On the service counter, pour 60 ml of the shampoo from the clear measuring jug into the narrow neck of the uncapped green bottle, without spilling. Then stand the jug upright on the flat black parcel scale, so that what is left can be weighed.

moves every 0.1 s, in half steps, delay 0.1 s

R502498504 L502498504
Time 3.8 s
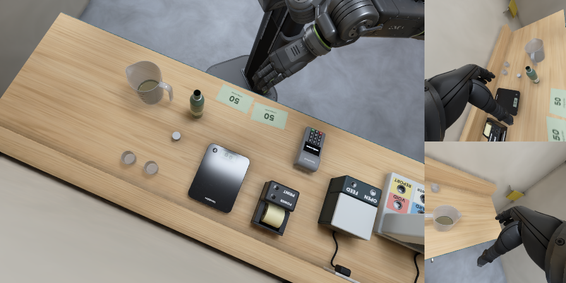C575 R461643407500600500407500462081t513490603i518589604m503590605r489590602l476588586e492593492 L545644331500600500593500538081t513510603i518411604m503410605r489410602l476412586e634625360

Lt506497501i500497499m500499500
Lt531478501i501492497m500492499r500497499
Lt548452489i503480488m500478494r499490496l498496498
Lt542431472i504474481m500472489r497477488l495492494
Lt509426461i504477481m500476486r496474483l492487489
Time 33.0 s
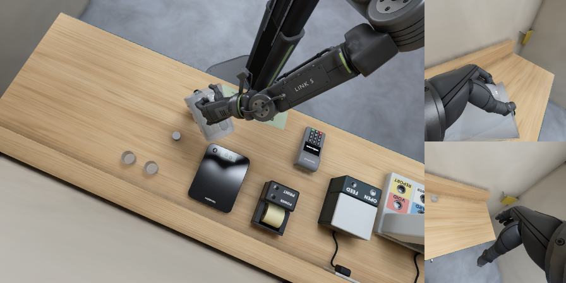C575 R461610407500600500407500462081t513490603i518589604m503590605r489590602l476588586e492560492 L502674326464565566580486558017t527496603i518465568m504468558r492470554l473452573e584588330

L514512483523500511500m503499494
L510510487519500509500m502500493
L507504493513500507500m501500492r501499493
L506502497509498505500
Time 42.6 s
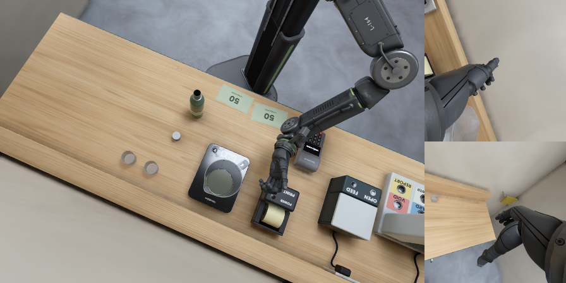C575 R461610407500600500407500462081t513490603i518589604m503590605r489590602l476588586e492560492 L543679273412464469475481595000t554420567i519432588m504429593r489434589l474442577e619642337

hold
hold
hold
hold
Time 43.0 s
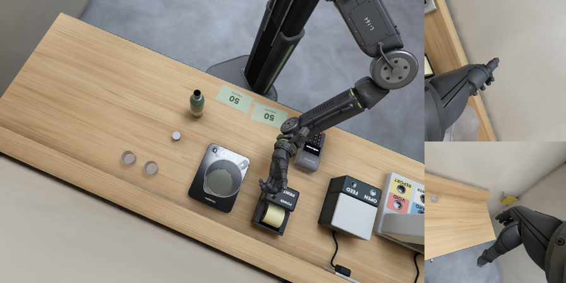C575 R461610407500600500407500462081t513490603i518589604m503590605r489590602l476588586e492560492 L543679273412464469475481595000t554420567i519432588m504429593r489434589l474442577e619642337

hold
hold
hold
hold
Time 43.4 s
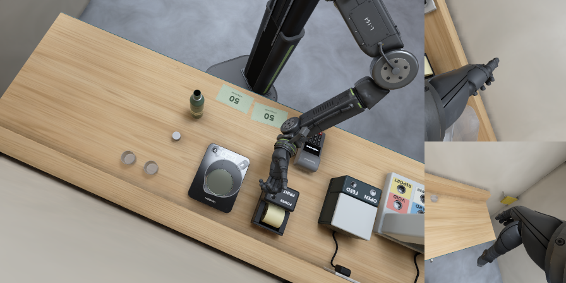C575 R461610407500600500407500462081t513490603i518589604m503590605r489590602l476588586e492560492 L543679273412464469475481595000t554420567i519432588m504429593r489434589l474442577e619642337

done
